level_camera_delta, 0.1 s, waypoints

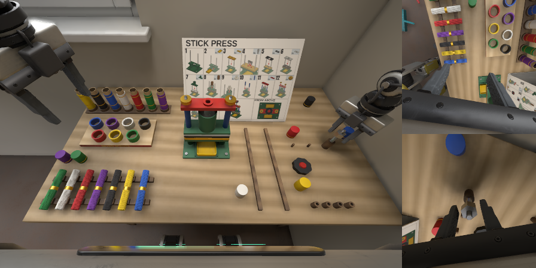R 469 454 316, 0 100 0, 49 0 -87, 41. L -259 226 232, 0 100 0, 33 1 94, 70. Base. Head 0 55. Camera 535, 0 82 57, 100 0 0

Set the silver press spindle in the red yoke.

R499499500501500500475 L500500500500501500500 B500500500 E498499
